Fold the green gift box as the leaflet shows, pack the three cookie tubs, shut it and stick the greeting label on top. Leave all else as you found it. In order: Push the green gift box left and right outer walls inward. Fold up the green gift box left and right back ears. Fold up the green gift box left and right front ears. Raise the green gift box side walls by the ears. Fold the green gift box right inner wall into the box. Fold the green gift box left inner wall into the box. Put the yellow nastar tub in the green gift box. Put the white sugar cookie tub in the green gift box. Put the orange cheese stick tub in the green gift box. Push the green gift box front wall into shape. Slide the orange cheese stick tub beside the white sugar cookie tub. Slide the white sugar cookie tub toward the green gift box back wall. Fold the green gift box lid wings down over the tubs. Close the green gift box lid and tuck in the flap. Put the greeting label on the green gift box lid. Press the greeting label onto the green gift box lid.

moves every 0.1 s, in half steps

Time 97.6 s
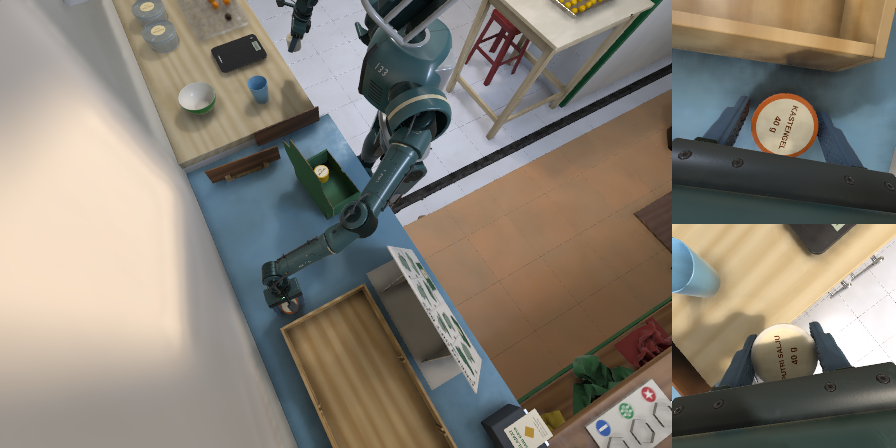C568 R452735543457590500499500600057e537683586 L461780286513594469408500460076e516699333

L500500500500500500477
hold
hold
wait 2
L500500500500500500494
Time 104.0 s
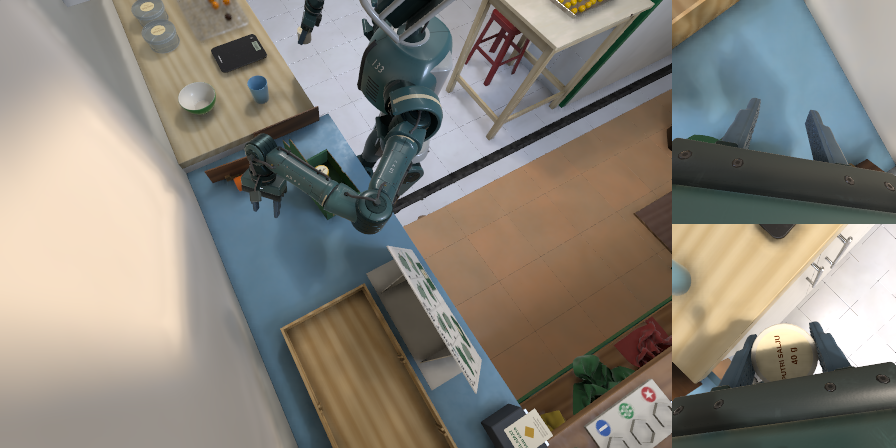C568 R462735554458590504510500599057e551683588 L450712344489594468405500531053e521670326

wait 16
L498502502
L489508509502504500500
L470522525504512500500
L447542548506522501500e460494520
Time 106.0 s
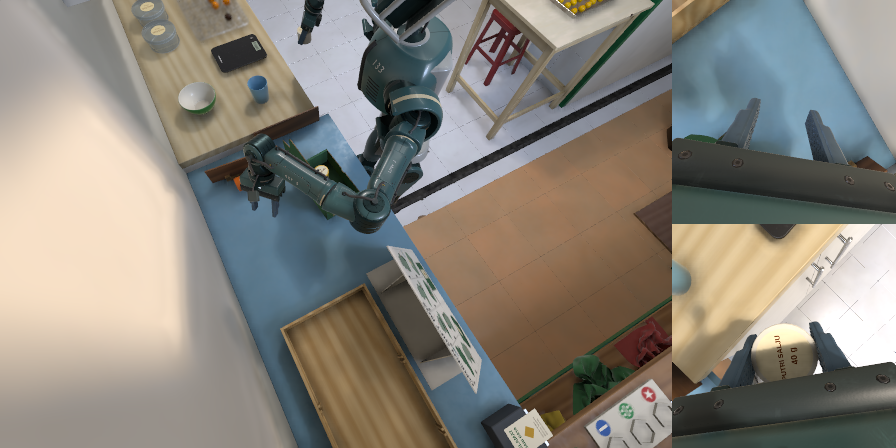C568 R462735554457590504510500599057e551683588 L447714347488594469406500535053e519670327

L427562570508530503500e441492532
L415578587510538503500e430498541
L410592604513542505500e423498552
L409598614511546509500e422500560
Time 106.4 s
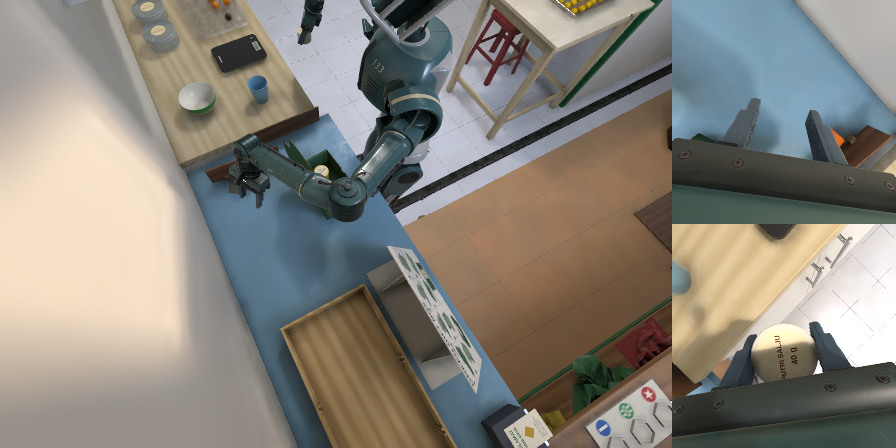C568 R462735554457590504510500599057e551683588 L430729364480596480418495556053e505669335

L414598618509546511500e423506568
L424594617509546511500e427514572
L435586609509544513500e437512571
L448572598507540513500e449512566
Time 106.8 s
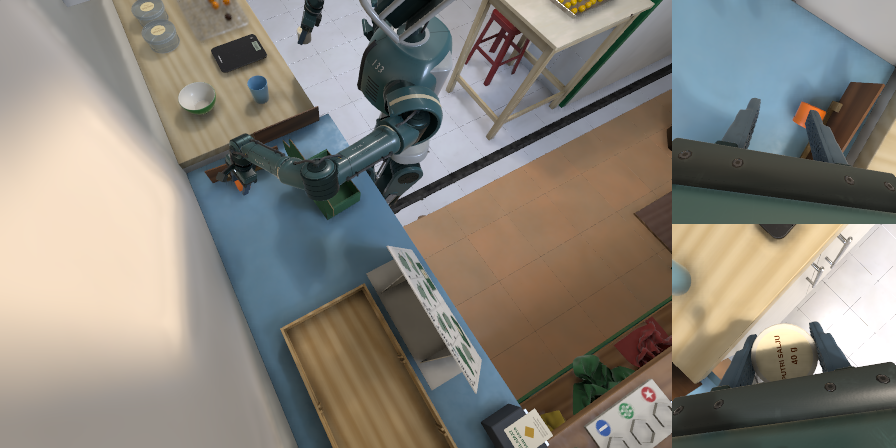C568 R462735554458590504510500599057e551683588 L414748387469595494440486579053e489671350

L460556583505534514500e461512554
L472538563503524512500e474508541
L484522536503514508500e486504524
L493510515
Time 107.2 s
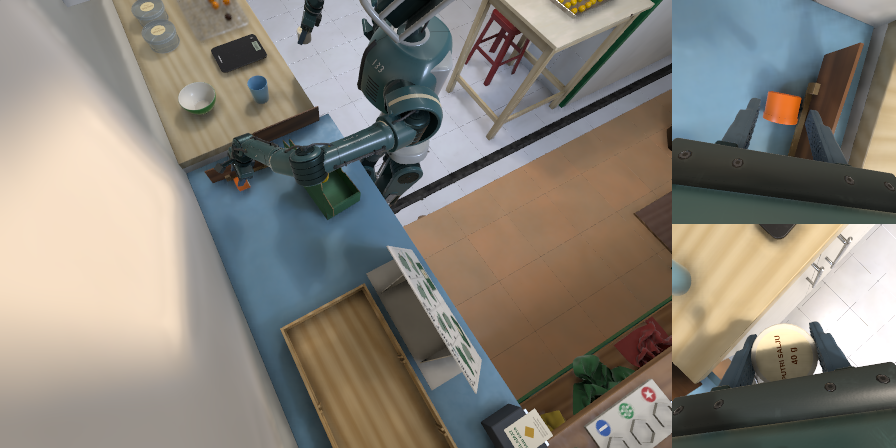C568 R462735554458590504510500599057e551683588 L408757400461592502456480588053e483673359

hold
hold
hold
L500500500500502500500
L500500500500502500519
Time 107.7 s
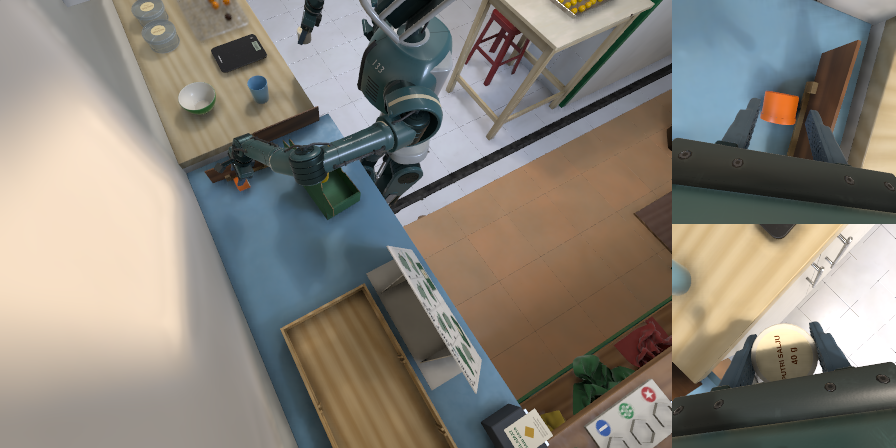C568 R462735554458590504510500599057e551683588 L407757401461592503457479588053e483673359

hold
hold
hold
L500504500
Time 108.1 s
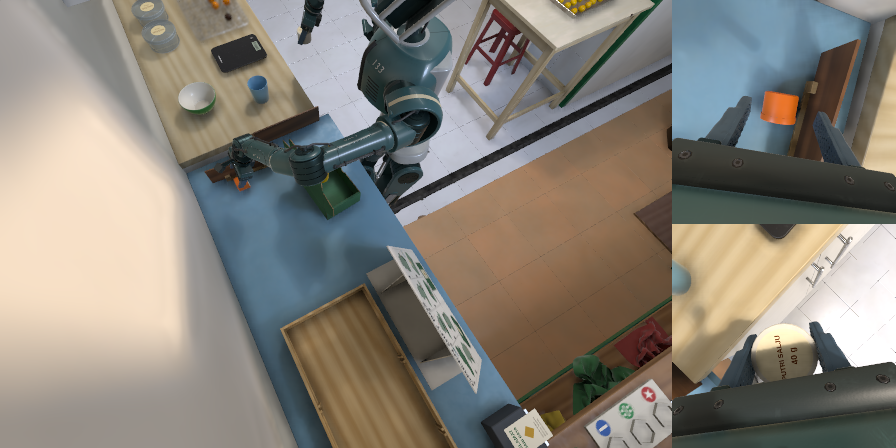C568 R462735554458590504510500599057e551683588 L407757401461592503458479588072e483673359

L503526508
L506552515
L504562518e491546511
L501556514e493546513
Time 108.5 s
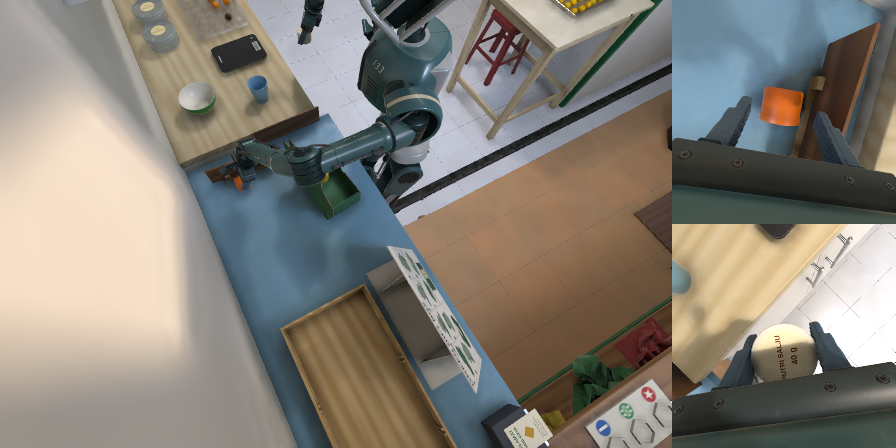C568 R462735554458590504510500599057e551684588 L408766403461592503458479588072e482679361

L499546510500500502500
L499538510
L499538508
L497534506
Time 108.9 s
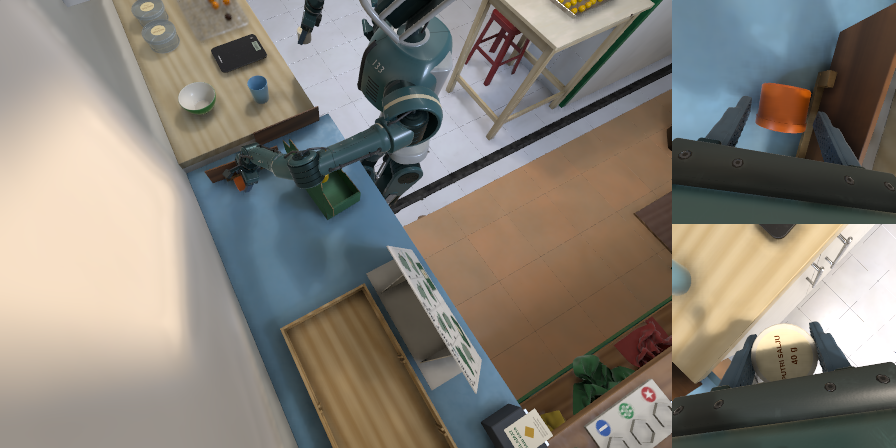C568 R462735554457590504510500599057e551683588 L408774405460592503458479588072e480685364

L496522504
hold
L500500500
L500500500500500500497
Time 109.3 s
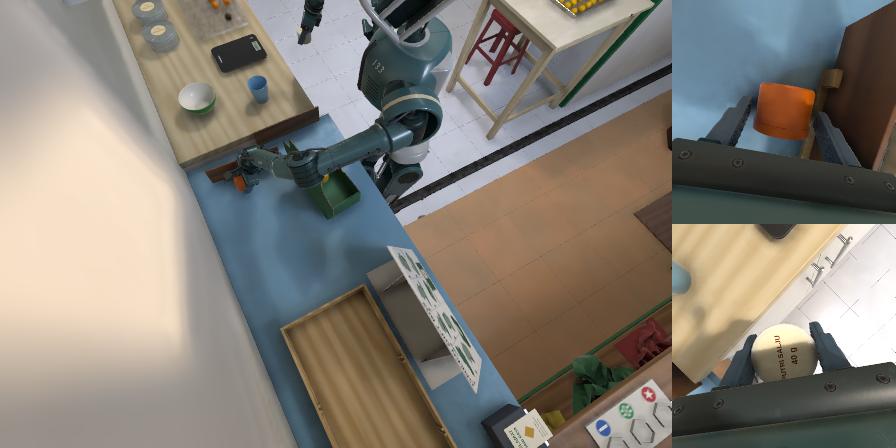C568 R462735554458590504510500599057e551683588 L407777406460592503458479588072e480688366

hold
hold
L502500500500500500483
hold
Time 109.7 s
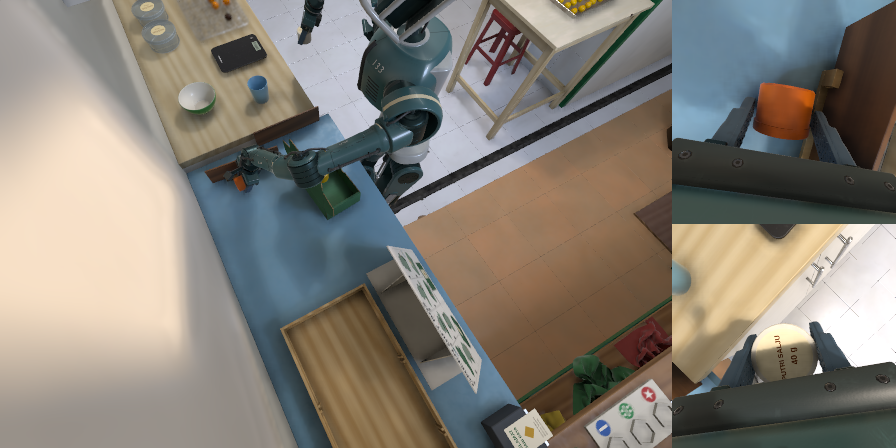C568 R462735554458590504510500599057e551683588 L407777406460592503458479588061e480688365

hold
hold
hold
L498500500500500500493
L500498500500500500504
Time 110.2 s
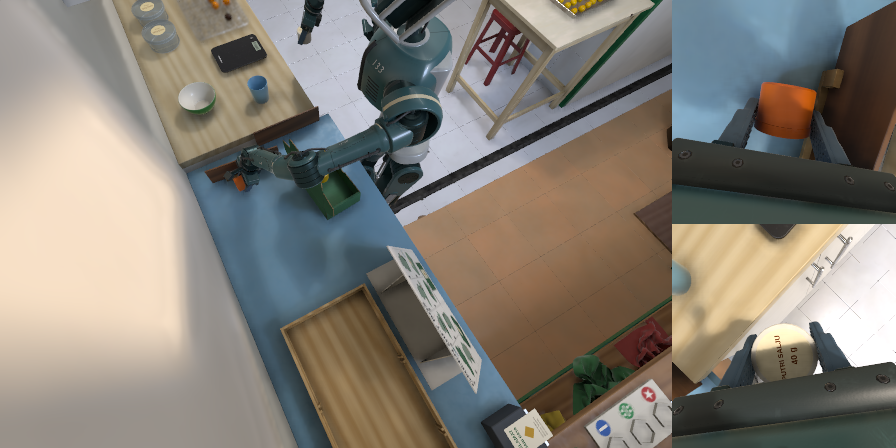C568 R462735554458590504510500599057e551683588 L407777406460592503458479588057e480688365

L502484498
L503466492
L505444485
L510432479e513452467
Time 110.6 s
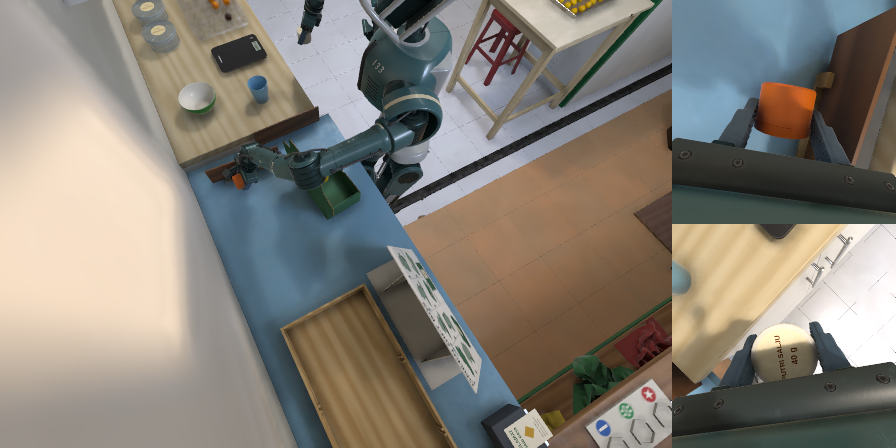C568 R462735554458590504510500599057e551683588 L408769403460592503458479588057e481684362

L509422475e520444464
L511424475
L508448483
hold
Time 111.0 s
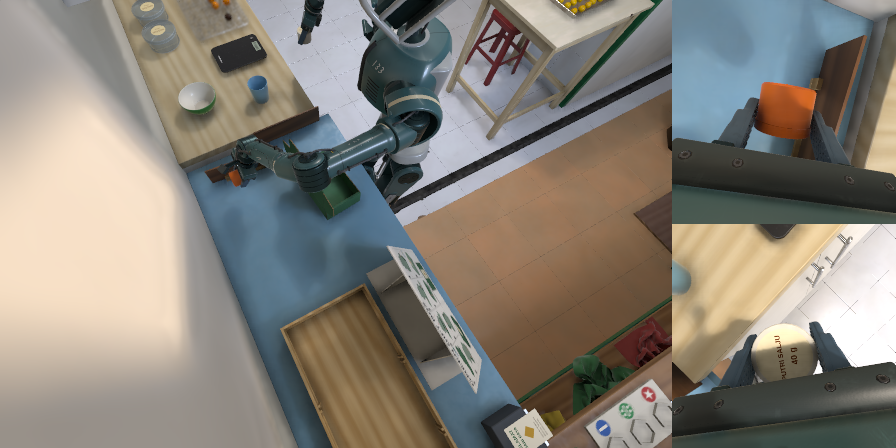C568 R462735554458590504510500599057e551684588 L411756399460592503458479588057e485674355

hold
L498500500
hold
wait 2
L500500498
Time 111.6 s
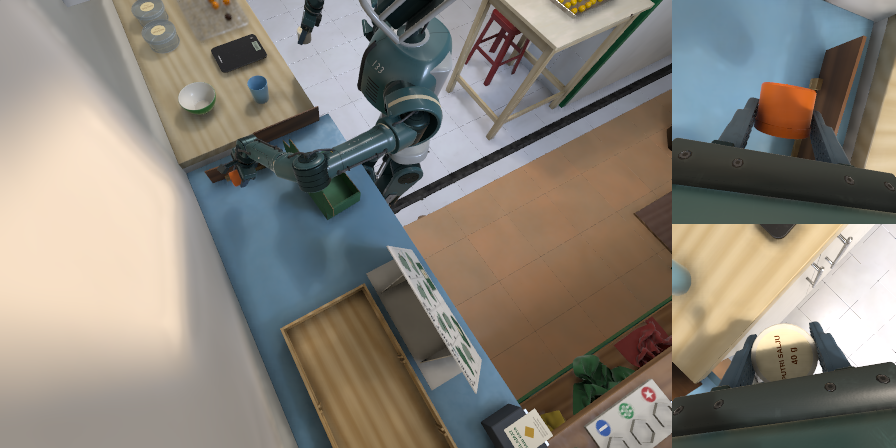C568 R462735554458590504510500599057e551684588 L410756399460592503458479588057e485674355

R500500498
hold
hold
hold
L535500468508490481509
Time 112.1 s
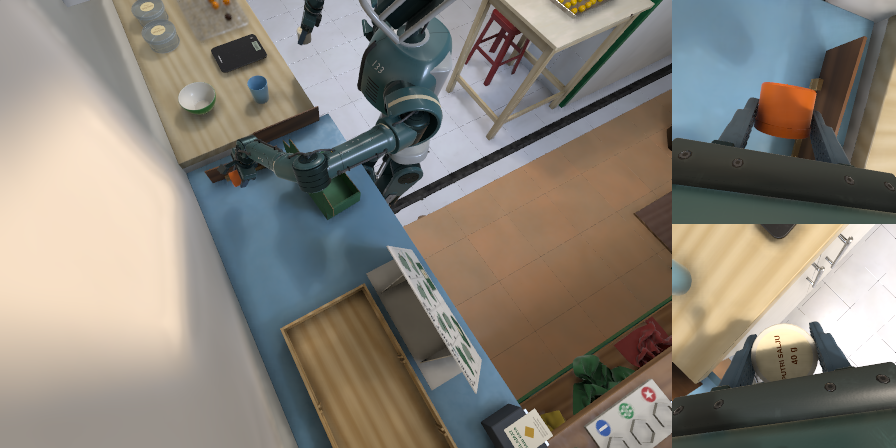C568 R462735554458590504510500599057e551684588 L410756399460592503458479588057e485674355

L568500439518482460500
R500498500 L584498423525478449500
L587498427527478449500
L585498429525478449500e540512456
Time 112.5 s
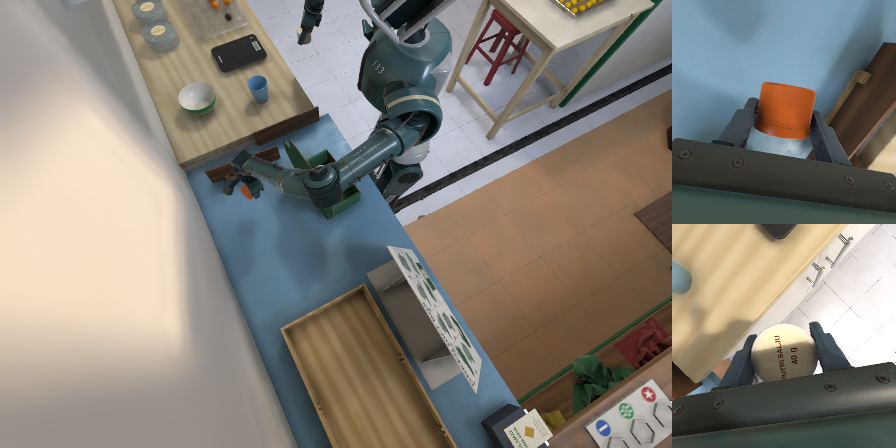C568 R462735554458590504510500599057e551684588 L426756386489598514440482578058e494676344

L587500429525478447500e534514464
L587508431529476451500e536522464
L588518435532474456500e544532461
L586526439534472460500e545534465
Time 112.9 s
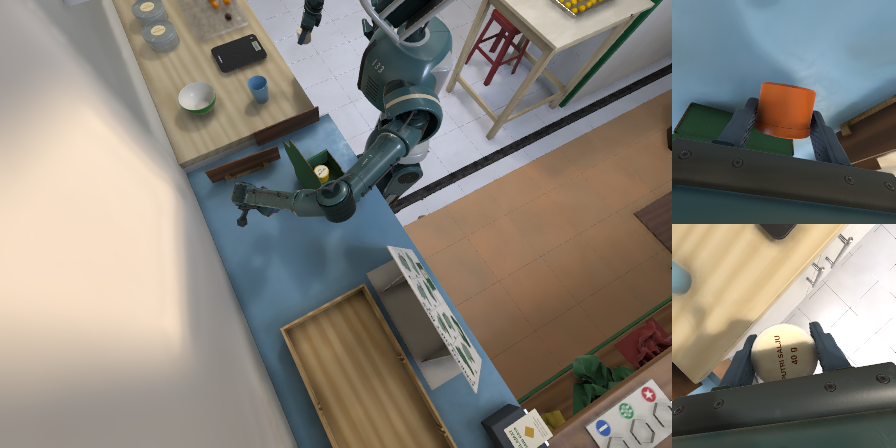C568 R462735554458590504510500599057e551683588 L443758372517592535423490564058e502680336

L583530443536472462500
L581534445538470464500
L573538450536472464500
L551546465529482473500
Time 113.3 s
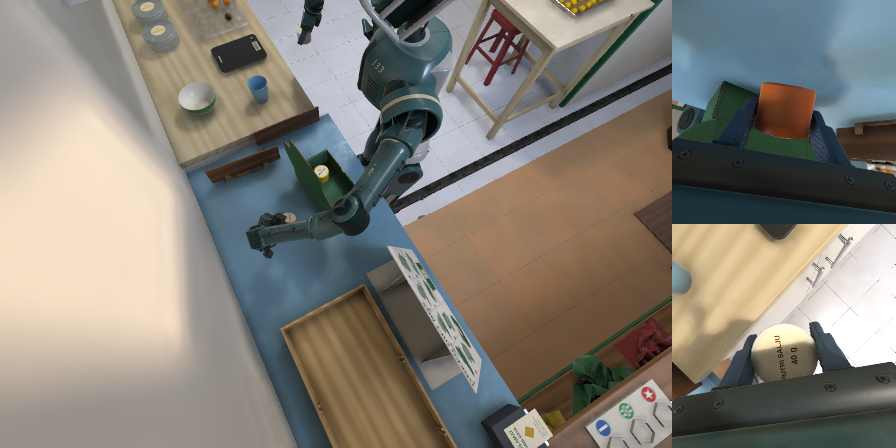C568 R462735554457590504510500599057e551683588 L459765360529573562410498544058e510690332

L525554485521494486500
L510546497510500495500
L502530500
L497516494
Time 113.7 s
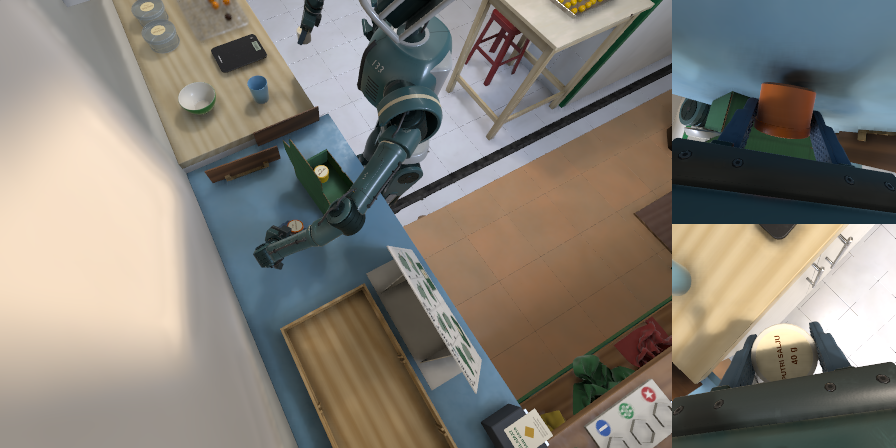C568 R462735554458590504510500599057e551683588 L463774358532564570409499542058e507698335

L495512490
L495510488
L497510490
L497510492
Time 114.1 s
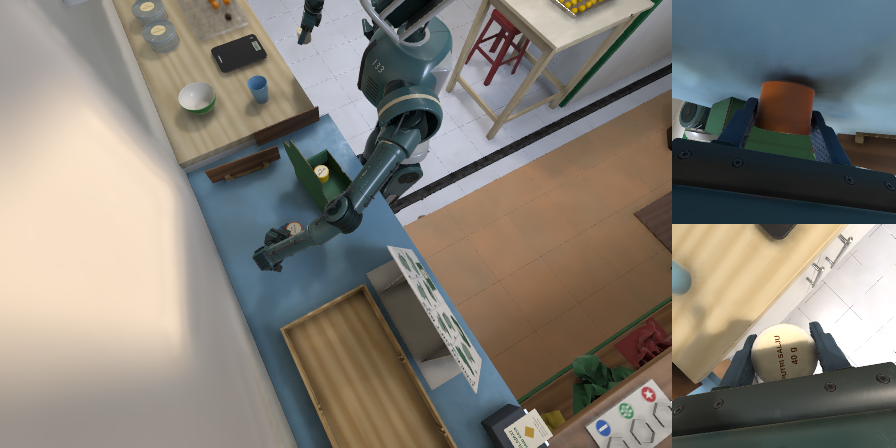C568 R462735554457590504510500599057e551683588 L462775356531564570409499542059e505700337

L499510494
hold
L502506500500500498522
L500504500
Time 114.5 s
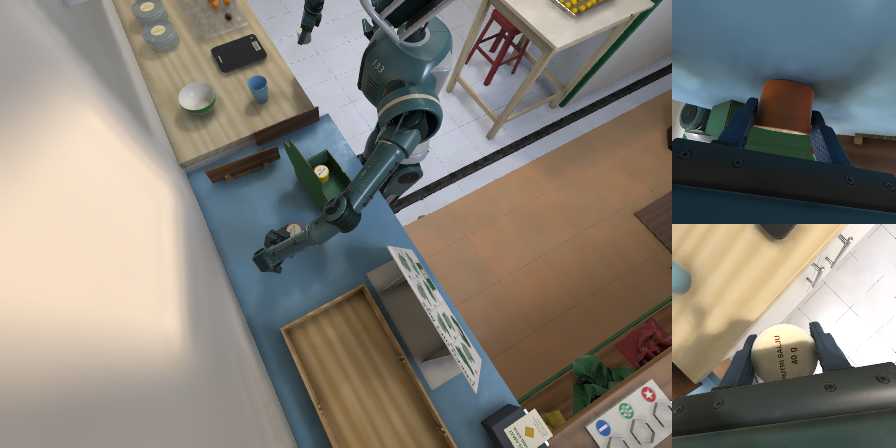C568 R462735554457590504510500599057e551683588 L461776355531564570409499542063e504702338

hold
hold
hold
hold
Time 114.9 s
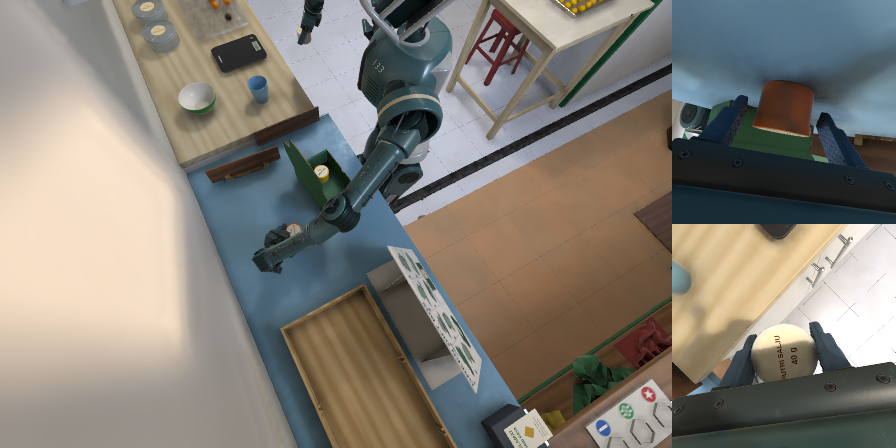C568 R462735554458590504510500599057e551683588 L461777355532564570409499542080e504702339

L500500496481498508500
L499500494461494516500
L499498494452490521500
L498500496448488522500
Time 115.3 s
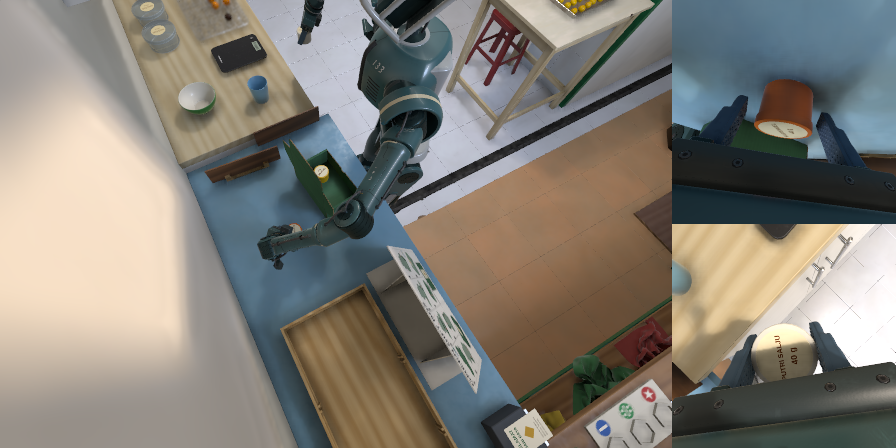C568 R462735554457590504510500599057e551683588 L461777354521583551407500537080e512692331

L496504496446488522500
L496510496444486520500
L498514496444484518500
L498516496444484518500
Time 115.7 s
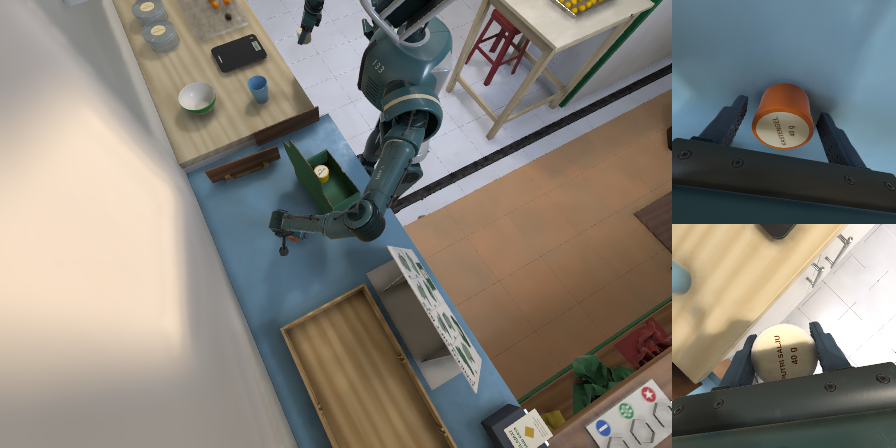C568 R462735554458590504510500599057e551683588 L461779353505599515404501527080e518684326

L498512496455488515496
L498506498477494508500e496504502
hold
hold
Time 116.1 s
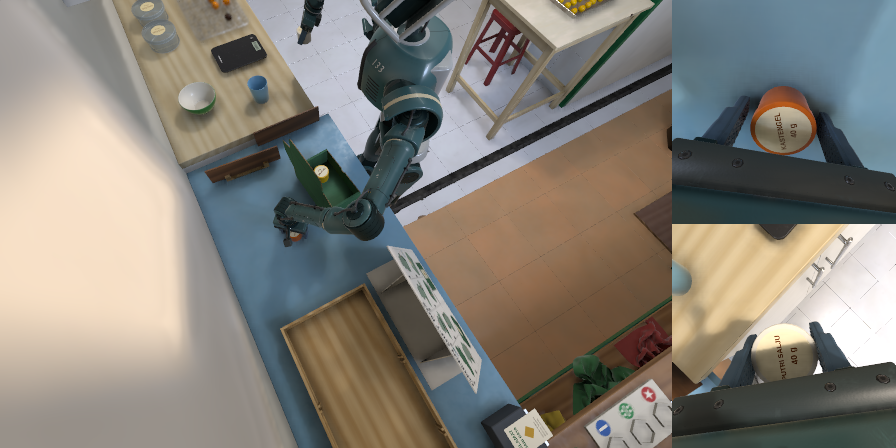C568 R462735554457590504510500599057e551683588 L461780353500600500403500523076e517684327

L498500500500500500477
hold
L500500500
hold
hold
